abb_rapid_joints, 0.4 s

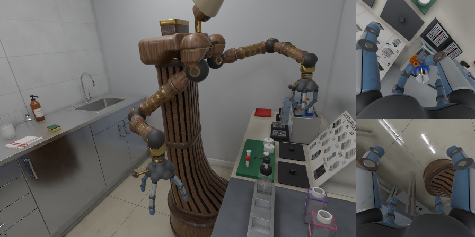R joints -6 -58 71 130 54 -97 -131, 3 -617 56, 0 0 -100, 0 100 0, 195, tips 0 -110 179, 109 0 179, 0 109 179, -109 0 179. L joints 37 99 -99 107 -84 78 -119, 644 108 259, 0 0 -100, -99 14 0, 20, tips 0 20 178, 119 0 176, 0 -20 178, -115 0 177. Torso joints 362. Base. Camera 383 -1243 695, -37 86 -36, 93 36 -9
T_ROB_R: MoveAbsJ [-6.0,-58.0,71.2,129.5,54.1,-97.3,-131.4], vmax, fine, tool0;
T_ROB_R: g_MoveTo 195.4;
T_ROB_R: Set_thumb [0.0,-109.6,178.9];
T_ROB_R: Set_index [109.4,0.0,179.0];
T_ROB_R: Set_middle [0.0,109.4,179.0];
T_ROB_R: Set_ring [-109.4,0.0,179.0];
T_ROB_L: MoveAbsJ [36.8,98.7,-99.4,107.2,-84.1,78.2,-118.9], vmax, fine, tool0;
T_ROB_L: g_MoveTo 19.8;
T_ROB_L: Set_thumb [0.0,19.5,177.7];
T_ROB_L: Set_index [119.5,-0.2,175.9];
T_ROB_L: Set_middle [0.2,-19.9,178.0];
T_ROB_L: Set_ring [-115.3,-0.1,177.1];
Set_torso [361.9];
Set_base [0.0,0.0,0.0];

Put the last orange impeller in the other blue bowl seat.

T_ROB_L: MoveAbsJ [40.9,99.9,-97.3,101.4,-81.8,81.0,-138.2], vmax, fine, tool0;
T_ROB_L: g_MoveTo 4.8;
T_ROB_L: Set_thumb [0.0,13.1,174.2];
T_ROB_L: Set_index [119.7,-0.2,175.8];
T_ROB_L: Set_middle [0.4,-9.5,172.3];
T_ROB_L: Set_ring [-115.3,-0.1,177.0];
Set_base [0.0,-0.1,0.0];
